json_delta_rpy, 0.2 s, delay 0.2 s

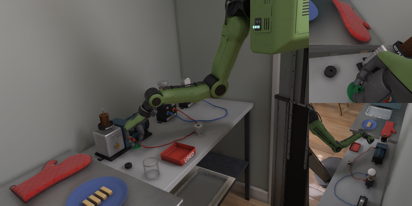R 544 -281 74, -1 -1 -100, 94 -33 0, 11, tips 15 34 124, 24 60 125, 6 61 125, -10 42 56. Base. Camera 696 637 560, -26 -91 -32, -94 31 -13

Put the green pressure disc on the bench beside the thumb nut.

{"arm": {"position": {"x": 0.0, "y": -0.3, "z": -15.6}, "rotation": {"roll": 0.0, "pitch": 0.1, "yaw": 0.4}, "grip": 0.00}}
